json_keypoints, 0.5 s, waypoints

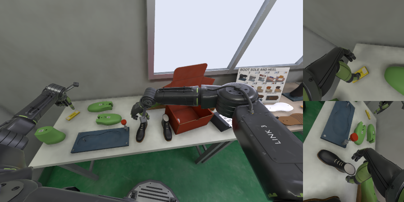R 465 124 93, 18 -23 -96, 10 97 -21, 62, tips 15 8 124, 24 85 125, 7 85 125, -10 40 66, -21 39 60. L 506 653 75, 0 -1 -100, -42 -91 0, 50, tips 15 -15 124, 23 -79 125, 6 -79 125, -10 -40 66, -22 -39 60. Base. Camera 104 15 608, 70 10 -70, 14 -99 0
{"right": {"points": [443.4, 151.0, 208.3, 460.6, 84.0, 102.1, 469.1, 163.6, 84.8], "thumb": [14.7, 8.1, 124.4], "index": [23.8, 85.1, 125.0], "middle": [6.5, 85.0, 125.2], "ring": [-9.7, 40.2, 65.8], "little": [-20.9, 38.7, 59.7]}, "left": {"points": [505.1, 653.9, 195.1, 490.8, 621.8, 75.2, 520.4, 684.8, 75.0], "thumb": [15.2, -14.5, 124.2], "index": [23.4, -79.2, 125.2], "middle": [6.1, -79.2, 125.0], "ring": [-9.7, -40.1, 66.2], "little": [-21.6, -39.2, 60.1]}, "base": [0.0, 0.0, 0.000]}

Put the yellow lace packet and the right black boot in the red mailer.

{"right": {"points": [442.0, 144.2, 177.2, 459.5, 77.1, 71.0, 467.9, 157.1, 53.7], "thumb": [14.8, 8.3, 124.1], "index": [23.4, 84.4, 124.7], "middle": [6.5, 84.8, 125.3], "ring": [-9.8, 40.2, 65.6], "little": [-21.5, 38.7, 58.9]}, "left": {"points": [504.9, 653.7, 195.3, 490.6, 621.4, 75.4, 520.3, 684.7, 75.2], "thumb": [15.4, -14.3, 124.2], "index": [23.4, -79.3, 125.2], "middle": [6.8, -79.4, 124.9], "ring": [-9.7, -40.1, 66.8], "little": [-21.5, -39.2, 60.2]}, "base": [-0.1, -0.4, 0.000]}
